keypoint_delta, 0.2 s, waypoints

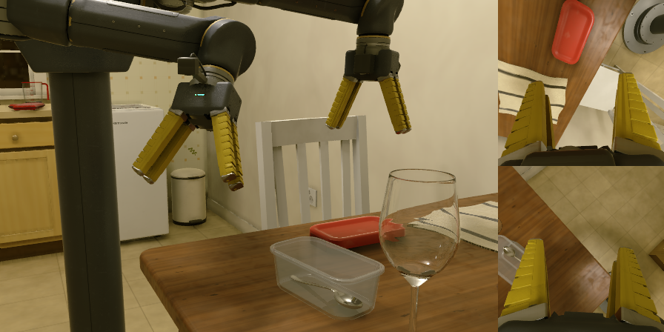R -91 150 664, -21 81 -54, -93 0 37, 110. L 230 112 938, -5 100 -5, -82 -1 58, 110. Camera 308, 0 19 98, 100 1 0

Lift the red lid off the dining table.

R502525523540484500516484444 L490533470515501520481499481
